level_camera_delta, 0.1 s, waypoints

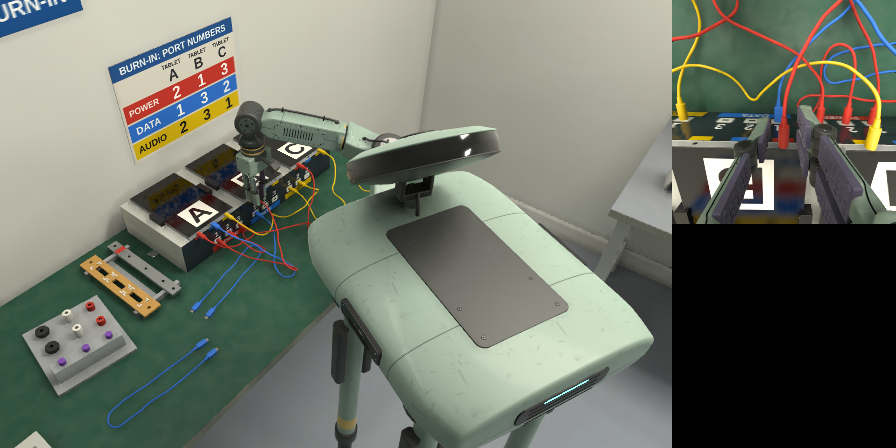R -207 997 1217, 0 100 0, -60 0 -80, 27. Base. Camera 1125, 1 67 74, 100 -1 0

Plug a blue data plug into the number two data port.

R524464481500500500500 B500500500
